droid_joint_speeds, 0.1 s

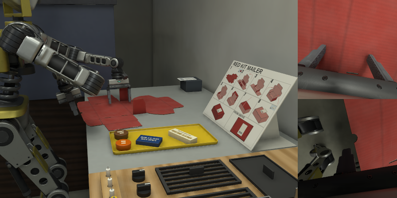R joints 56 4 -103 116 40 -98 23, 238 44 17, 25 0 -97, 97 1 25, 0. L joints 57 35 -71 83 72 -78 -46, 485 147 24, 0 -20 -98, -100 -2 0, 100. Torso joints 418. Base. Camera 178 -1295 465, 30 91 -28, 95 -32 -1

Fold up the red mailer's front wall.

[-0.03, 0.15, -0.19, -0.11, -0.22, 0.27, -0.14, 1.00, -0.09, -0.08, -0.03, -0.13, -0.08, 0.11, 0.05, 0.09, 0.000, 0.000, 0.000, 0.00]
